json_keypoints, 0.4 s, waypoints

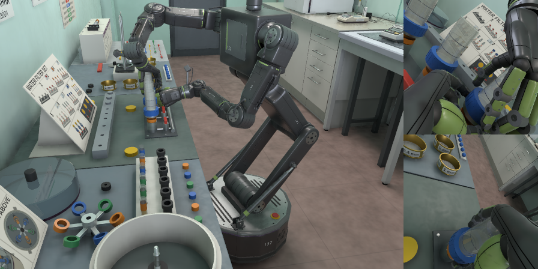R 432 -189 889, 0 0 -100, -77 -64 0, 68, tips 15 5 124, 21 88 125, 4 88 126, -13 88 121, -28 89 109. L 423 -182 859, 62 -76 -22, -77 -63 0, 29, tips 15 -16 125, 15 -76 125, 6 -45 63, -11 -43 56, -22 -41 51. Base. Camera 822 1194 1409, -38 -80 -47, -90 43 1
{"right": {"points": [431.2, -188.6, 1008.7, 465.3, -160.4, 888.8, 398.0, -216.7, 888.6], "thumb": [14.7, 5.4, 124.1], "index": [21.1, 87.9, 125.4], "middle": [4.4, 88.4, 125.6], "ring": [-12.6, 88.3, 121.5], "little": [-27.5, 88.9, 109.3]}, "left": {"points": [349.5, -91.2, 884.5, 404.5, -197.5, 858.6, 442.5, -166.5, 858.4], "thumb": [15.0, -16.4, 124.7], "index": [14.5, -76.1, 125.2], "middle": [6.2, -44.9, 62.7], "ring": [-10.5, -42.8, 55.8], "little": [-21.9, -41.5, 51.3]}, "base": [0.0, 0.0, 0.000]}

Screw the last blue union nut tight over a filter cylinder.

{"right": {"points": [431.1, -188.6, 1008.6, 459.9, -165.2, 888.8, 403.5, -212.1, 888.5], "thumb": [14.8, 14.4, 124.1], "index": [21.1, 83.6, 125.4], "middle": [4.4, 79.8, 125.6], "ring": [-12.6, 79.8, 121.5], "little": [-27.6, 85.9, 109.3]}, "left": {"points": [349.7, -92.6, 884.4, 410.2, -194.3, 858.4, 436.7, -172.8, 858.2], "thumb": [16.8, -33.1, 122.3], "index": [16.5, -58.2, 122.2], "middle": [6.2, -44.4, 63.4], "ring": [-10.8, -43.1, 55.3], "little": [-21.1, -40.6, 52.0]}}
